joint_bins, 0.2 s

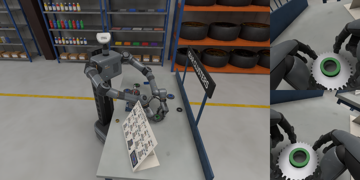R joints 77 32 -99 80 39 -54 129, 693 2 872, 13 33 -94, 87 -49 -5, 43, tips 13 5 123, 27 85 125, 6 44 64, -13 41 57. L joints 52 33 -54 69 61 -46 34, 717 71 873, -13 -35 -93, -98 21 5, 43, tips 14 -7 124, 27 -88 125, 6 -44 64, -14 -42 56. Torso joints 686. Base. Camera 1240 -805 1881, -57 58 -58, 72 70 0

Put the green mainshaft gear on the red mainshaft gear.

136 133 132 141 136 119 126 75 129 128 128 128 128 128 128 129 128 128 128 128 128 139 133 145 129 118 134 74 128 128 128 128 128 128 128 128 128 128 128 128 129 128 128 128
